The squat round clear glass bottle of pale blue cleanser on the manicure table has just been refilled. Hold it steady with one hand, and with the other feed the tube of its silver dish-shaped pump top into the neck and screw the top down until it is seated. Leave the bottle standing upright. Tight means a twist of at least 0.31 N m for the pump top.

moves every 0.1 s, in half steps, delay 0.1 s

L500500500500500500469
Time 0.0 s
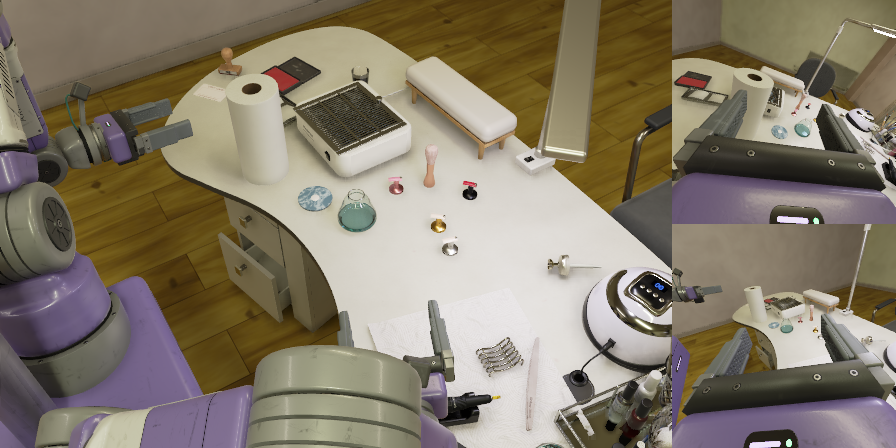C548 R512668361495507600600493506094e500593286 L429678474585507552552482417094e381599441

L512500498
L532502491499504503500
L560504484501506506500
L586506477502508508500
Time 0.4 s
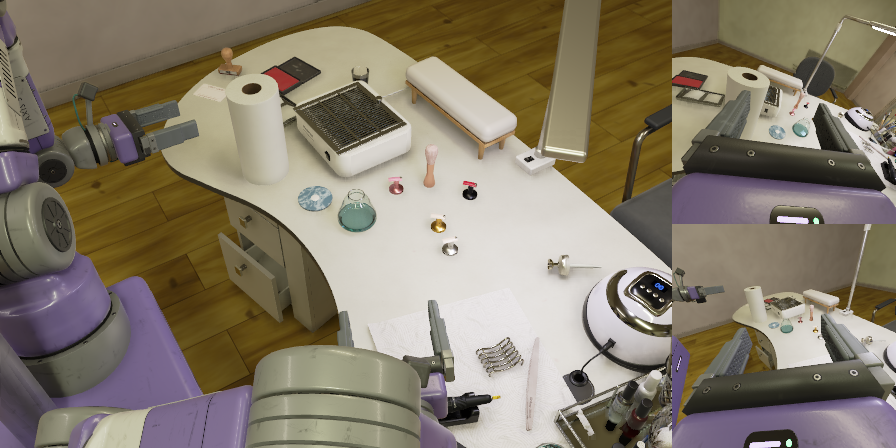C548 R512668361495507600600493506094e500593286 L434678473586508550551483416079e382599441

L606506472500510509500
L616508469500512509500
L619508467501512511500
L621508466501512511500
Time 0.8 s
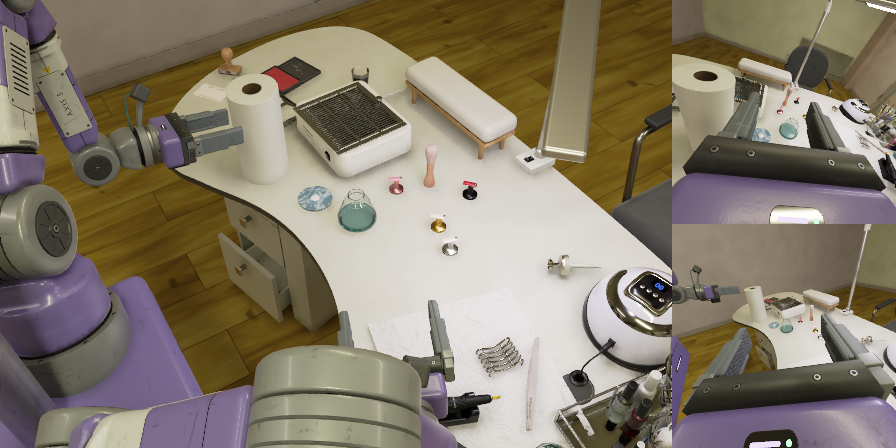C548 R512668361495507600600493506094e500593286 L457680467589513544545487412063e391598442

L621506466501514511500
R500500500500500500497 L620506469501514511500
R500502512496500500500 L620506469500512509500
R499508531491500500500 L619508467500512509500
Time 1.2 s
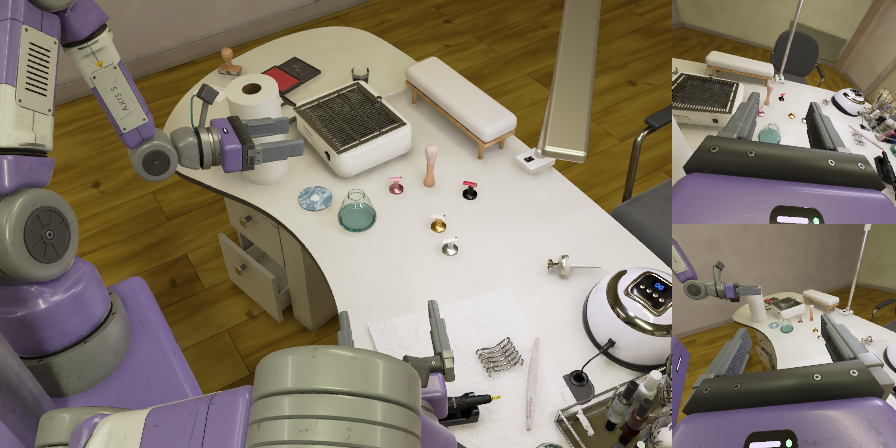C548 R512668361495507600600493506094e500593286 L483681460592520535537491408063e404598443

R497514557485498502500 L619508467501512511500
R497522580477498504500 L620506469501514511500
R499526599471498502500 L619506467500514509500
R496528610467498503500 L617506468502514508500
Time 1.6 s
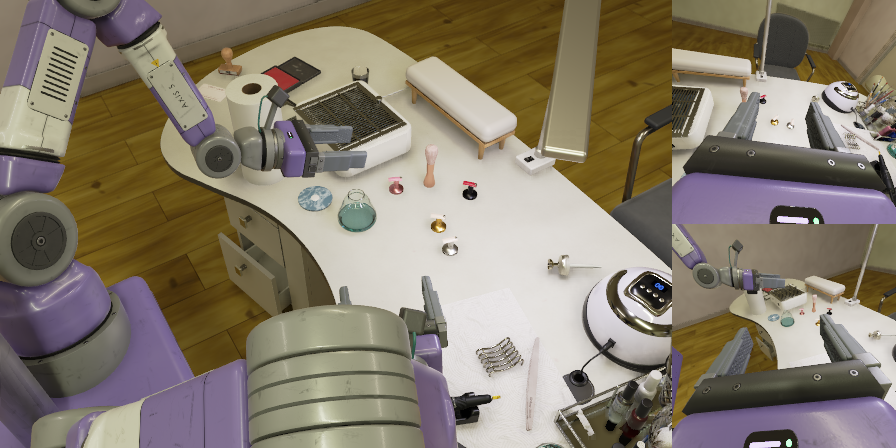C548 R512672375493520598600495508091e500591291 L509683453593526526529494404063e418600442

R495528609467500503500 L618508470502512508500
R496526599470500503500 L620506469500512509500
R499520579476500502500 L619506467500514509500
R499514556482500501500 L617506468502514508500e565534484
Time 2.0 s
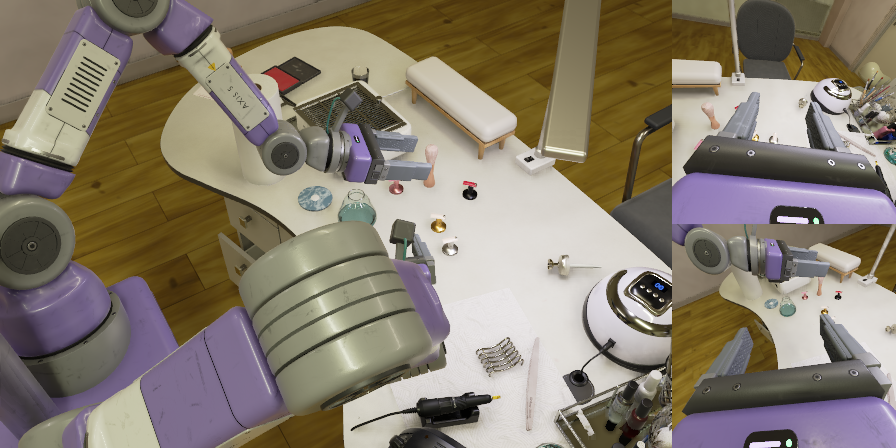C548 R511678397492541591600499510091e500590305 L534684446593531517519496402063e433605439

R500508532489502501500 L618508470502514508500e565540481
L618508470502514508500e567546476
R501500502500500500500 L618508470502514508500e571548467
R499500498 L618506470502514508500e572554461
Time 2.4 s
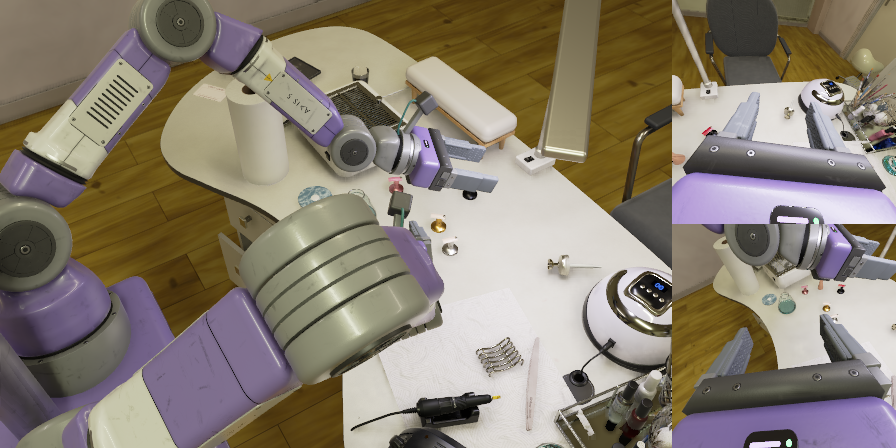C548 R511679402492547588600500509091e500590311 L560686440593537508509498400063e448613435

L612506471501512506500e565564465
L604508473501512506500
L584506482503510505500
L557504495
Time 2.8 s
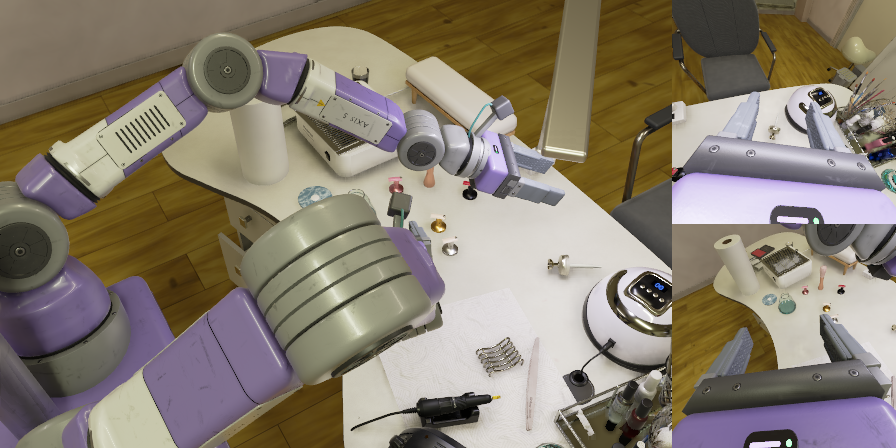C548 R511679402492547588600500509091e500590311 L584687432591541499499499400063e462628429

L531502501501502502500
hold
L501502506
hold
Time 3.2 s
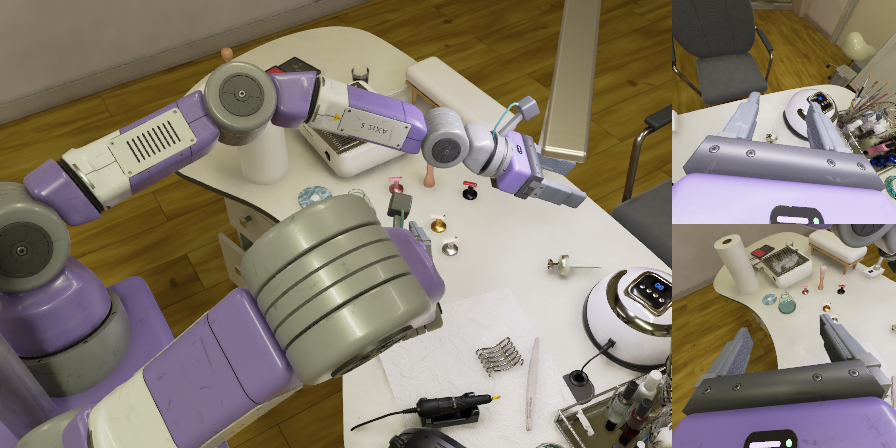C548 R511679402492547588600500509091e500590311 L589687432590543497497500400063e465639427

hold
R500504500 L500504500
R500512500e498512501 L500514500e500512500
R500526500e497526499 L500526500e500526500
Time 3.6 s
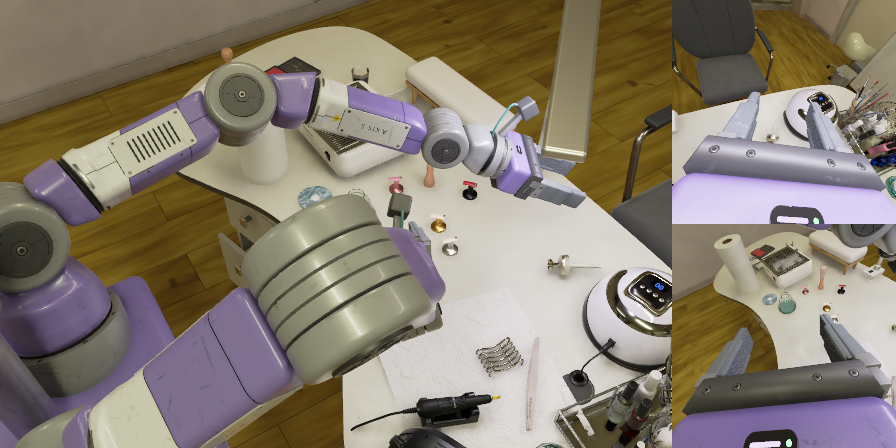C548 R511680402492547588600500509091e500590311 L589688432591542498497500400063e465640427

R500538500e497538499 L501540502e500538500
R500548500e503546501 L501546502e500546500
R500554500e506550503 L500554500e500550500
R501548502e504546502 L500548500e498546501
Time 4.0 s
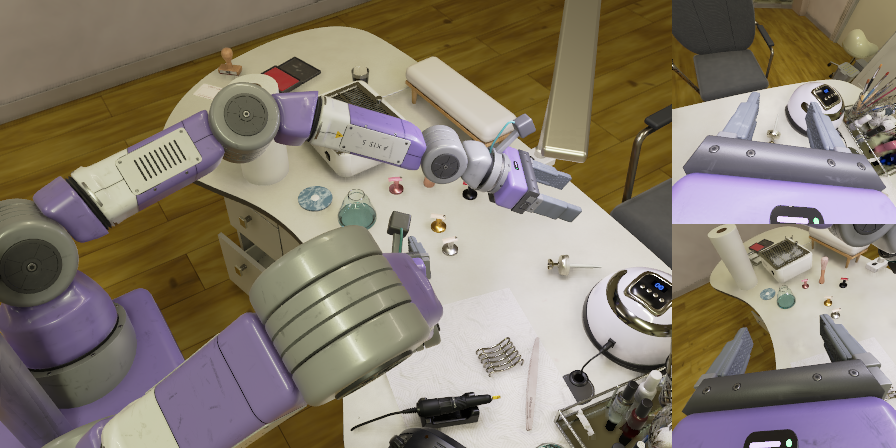C548 R511689402492547588600500509091e501598311 L589697432590543497497500400063e465647427

R503542501e500542500 L500542500e498542501
R500540500e497540499 L498540501e498540501
R499544498e500544500 L498544501e500544500
R500544500e500544500 L500544500e500544500
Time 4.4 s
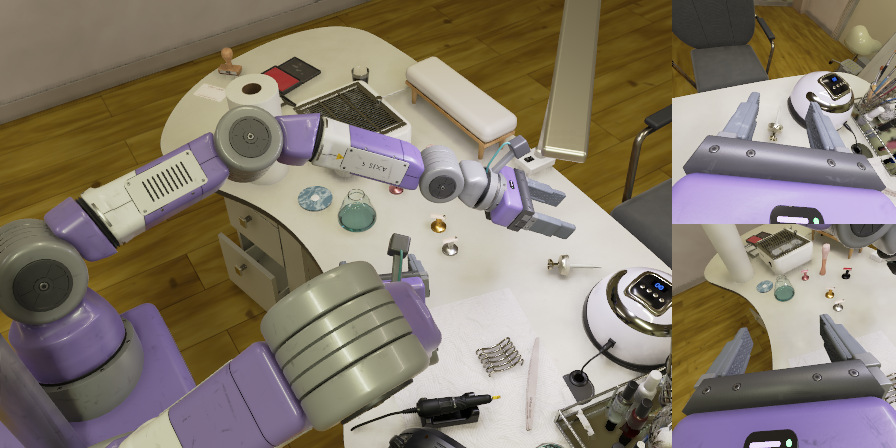C548 R511698402492547588600500509091e501608311 L589707432590542498497500400063e465657427

R500544500e500544500 L500544500e500544500
R500544500e500544500 L500544500e500544500
R500542500e499542498 L500542500e500542500
R500542500e499542498 L500542500e500544500
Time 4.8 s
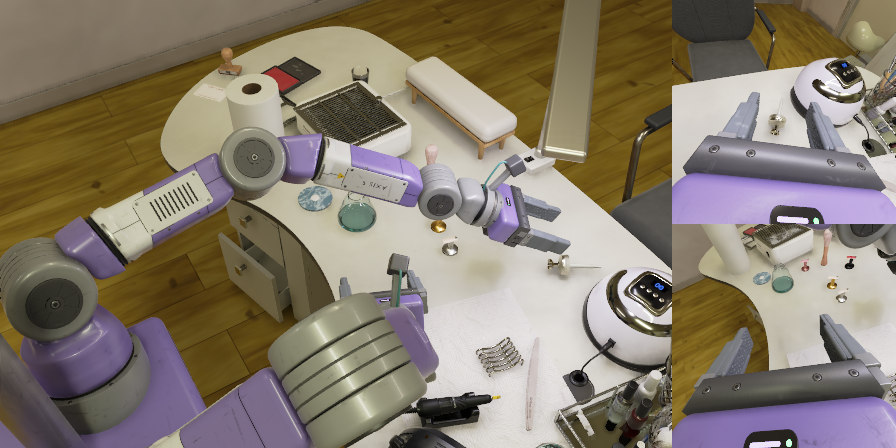C548 R511708402492547588600500509091e501617311 L589716432590542498497500400063e465666427

R500544500e500542500 L500542500e500544500
R500544500e500542500 L500544500e500544500
R500536500e496538498 L501536502e500538500
R500522500e492528493 L500524500e499528498
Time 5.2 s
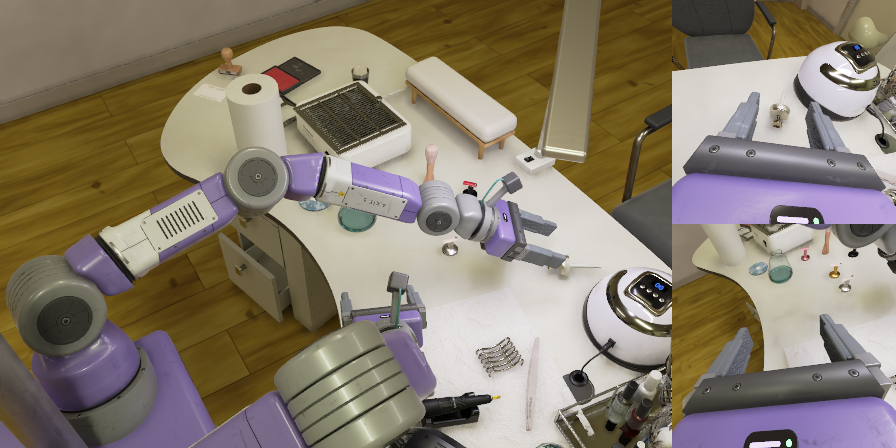C548 R511717402492547588600500509091e501626311 L589725432590543497497500400063e465676427

R500510500
hold
L502500499
R500502500
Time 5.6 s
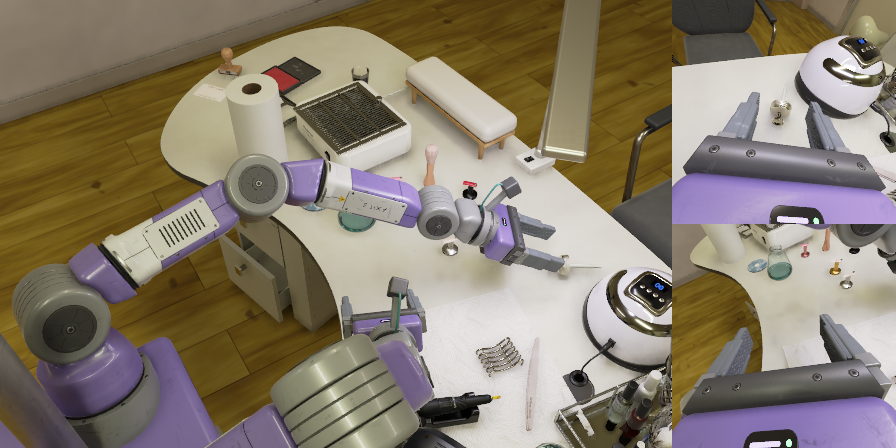C548 R511719402492547588600500509091e500630311 L589727432591542498497500400063e465679427

hold
L500502500500500500493
L506514499500502500500
L513526499500504500500
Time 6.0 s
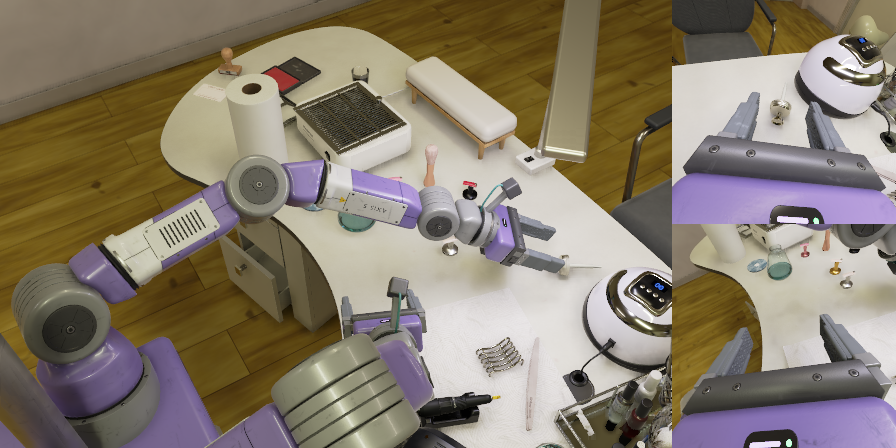C548 R511719402492547588600500509091e500630311 L590727432591542497497500400063e465679427

L517536502500506500500
L520538503501506497500
L518536504
L514528501500502500500
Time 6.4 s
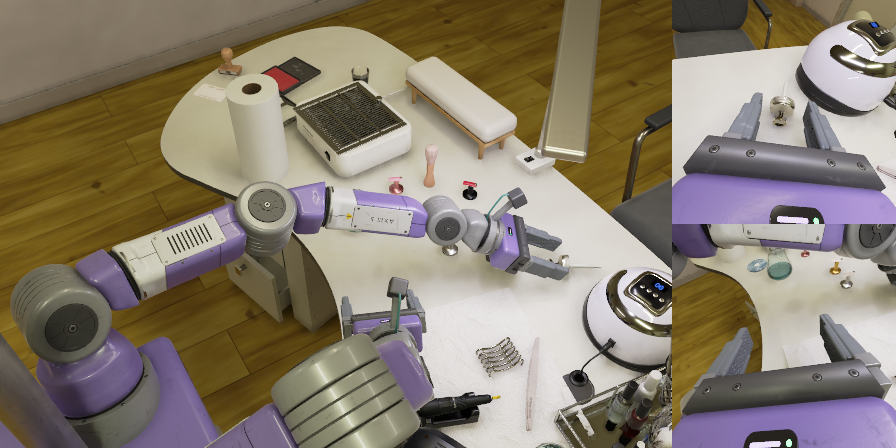C548 R511719402492547588600500509091e500630311 L593735432591542494493500400056e467693425

L511518499
L509518500
L506514499
hold
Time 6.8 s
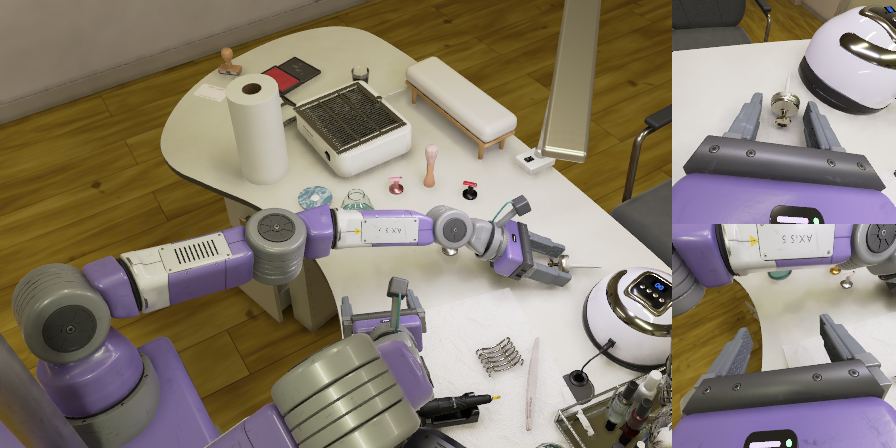C548 R511719402492547588600500509091e500630311 L596739432590542493492500400056e471701417

hold
L500502500500500500467
hold
hold
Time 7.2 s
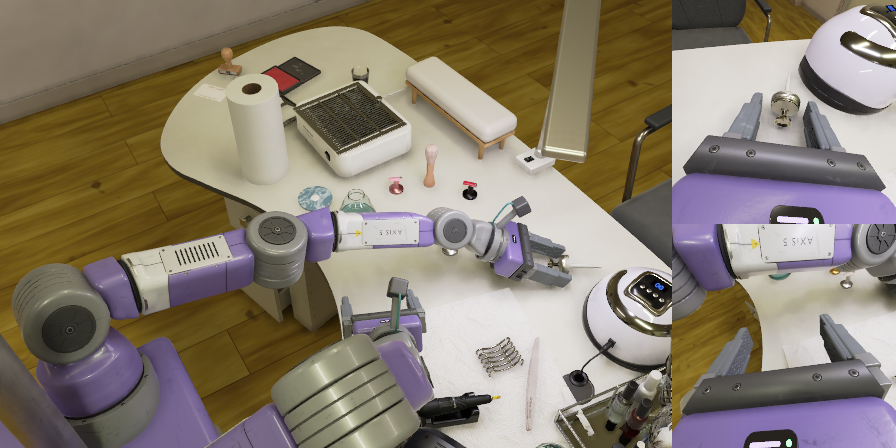C548 R511719402492547588600500509091e500630311 L596739432591542493492500400056e471702416

hold
hold
hold
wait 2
L500484500498500504500
